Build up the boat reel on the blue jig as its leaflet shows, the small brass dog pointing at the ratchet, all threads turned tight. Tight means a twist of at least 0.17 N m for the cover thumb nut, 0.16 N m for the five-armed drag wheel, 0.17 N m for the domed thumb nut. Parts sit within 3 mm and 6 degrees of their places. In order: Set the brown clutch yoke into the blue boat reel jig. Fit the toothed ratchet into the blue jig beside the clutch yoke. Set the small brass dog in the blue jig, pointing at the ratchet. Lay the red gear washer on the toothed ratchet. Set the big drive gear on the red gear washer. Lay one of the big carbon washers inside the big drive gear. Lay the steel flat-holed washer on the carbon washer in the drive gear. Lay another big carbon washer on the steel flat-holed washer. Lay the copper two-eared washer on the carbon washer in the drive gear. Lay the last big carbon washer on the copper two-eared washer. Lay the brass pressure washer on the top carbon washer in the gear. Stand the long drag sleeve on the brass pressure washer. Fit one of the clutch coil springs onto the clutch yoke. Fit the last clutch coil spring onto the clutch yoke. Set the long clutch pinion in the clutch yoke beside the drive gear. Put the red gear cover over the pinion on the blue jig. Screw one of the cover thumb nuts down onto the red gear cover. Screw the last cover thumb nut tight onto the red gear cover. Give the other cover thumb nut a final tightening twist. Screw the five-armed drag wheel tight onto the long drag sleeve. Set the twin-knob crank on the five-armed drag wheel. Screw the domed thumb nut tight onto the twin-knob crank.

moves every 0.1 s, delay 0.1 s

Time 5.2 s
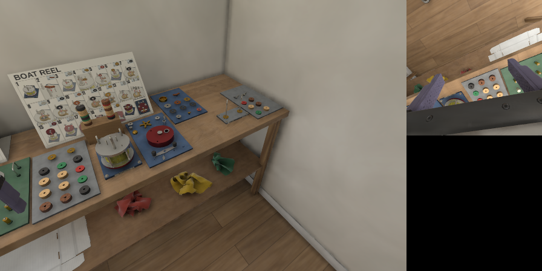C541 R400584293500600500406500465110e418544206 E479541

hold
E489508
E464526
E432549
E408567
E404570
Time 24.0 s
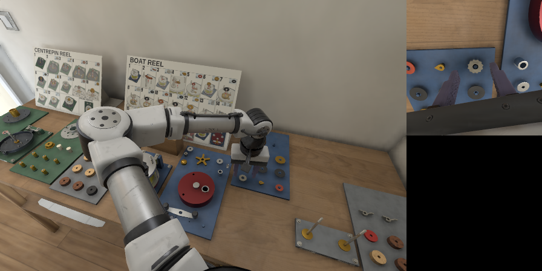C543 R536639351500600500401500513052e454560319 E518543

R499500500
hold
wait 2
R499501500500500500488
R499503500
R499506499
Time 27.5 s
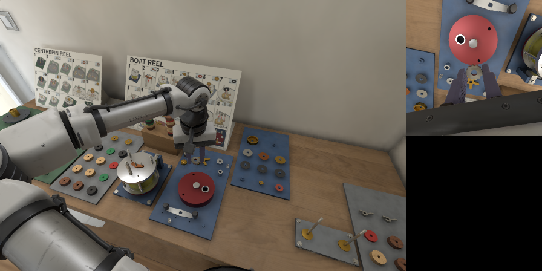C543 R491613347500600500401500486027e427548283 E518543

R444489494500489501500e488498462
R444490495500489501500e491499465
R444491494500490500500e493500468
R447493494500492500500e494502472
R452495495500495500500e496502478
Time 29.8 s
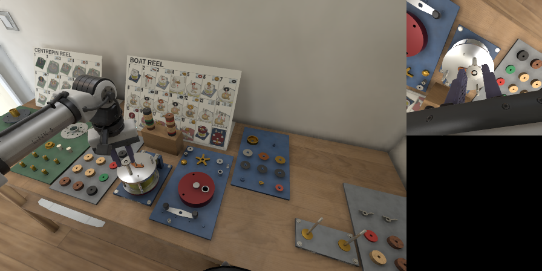C543 R444610342501600500408501461027e418551255 E518543

R499512500
R500517500
R500521500e498508501
R500523500e498508501
R500519500e499507502
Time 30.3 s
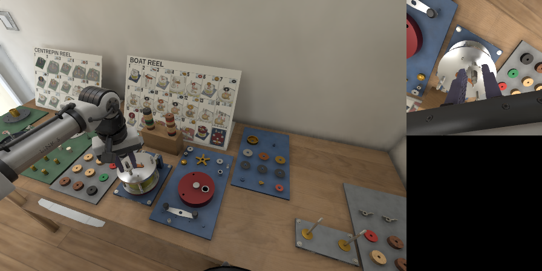C543 R444618342500600500408500461027e417555255 E518543

R500514500
R500507500
hold
hold
hold
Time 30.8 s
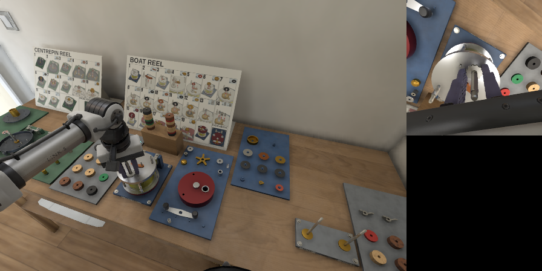C543 R444624342500600500408500461027e417557256 E518543

hold
R499500500
hold
hold
R500500500500500500510
R500500500500500500506
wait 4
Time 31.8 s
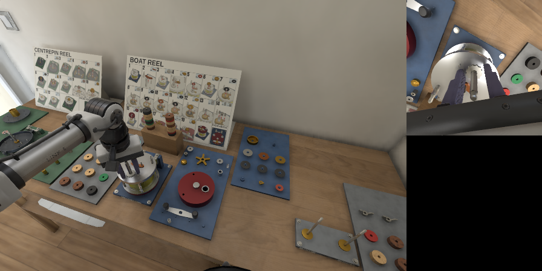C543 R444624342500600500408501461033e417557256 E518543

R500499500
R500493500
R500485500
R500472500
R501463500e505480499
R504465500
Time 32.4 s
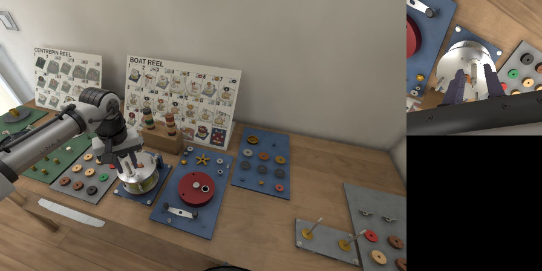C543 R444615342500600500408501460033e417554255 E518543

R509473500500501500500
R522484501500505500500
R536492502499509500500
R544497502499515500500e504495519
R547501502500521500500e504497521
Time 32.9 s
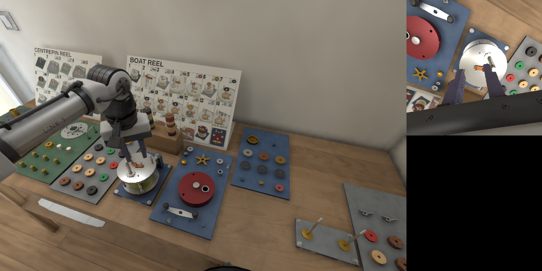C543 R455604343500600500405500470033e420548258 E518543

R546504502500526500500e503503523
R543505502500528500500e504506525
R541506502500529499500e505506526
R541506502500529499500e506506527
R541507502500529500500e508507530
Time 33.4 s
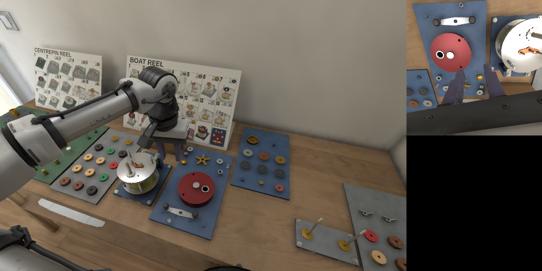C543 R479607343500600500402500519033e422549271 E518543

R541508502500529500500e510507531
R541509503500529500500e511508532
R541510503500529499500e513508532
R541510502500529499500
R540511502500528500500
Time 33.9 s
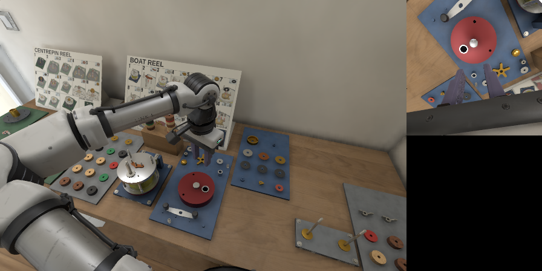C543 R501611344500600500427501568033e428553288 E518543

R540512502501528500500
R540512502501529500500e521508531
R540513502500529500500e523508531
R539514502500529500500e524510530
R539516502500529499500e525510528
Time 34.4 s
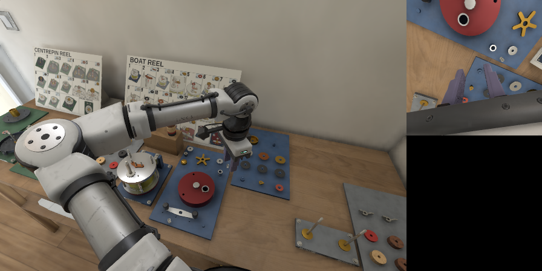C543 R523618345500600500473500596033e439557306 E518543

R538517502500528499500
R539520502500527500500
R539524502500524500500
R536528502501519499500
R529530501501513499500e523515516
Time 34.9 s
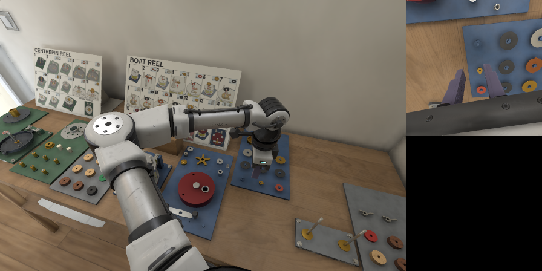C543 R544629346500600500522500598033e455565321 E518543

R518525501500507500500
R508518501
R502509500
R500503500
hold
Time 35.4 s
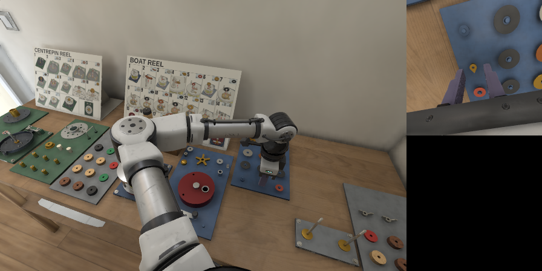C543 R551639346500600500531500595033e463571327 E518543

hold
R499501500500500500492
R499503499
R499506499
R499508500
R499508500
